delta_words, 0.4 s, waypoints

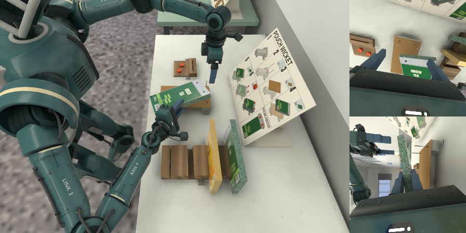R 19 629 520, 49 10 87, 22 94 -24, 20. L 138 565 645, 0 100 -1, -1 -1 -100, 110. Base. Camera 762, -1 80 59, 100 1 0

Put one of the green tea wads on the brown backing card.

R right 13 down 10 away 62 tipaway 14 cw 16 tipleft 10 close 11 L right 0 B500500500
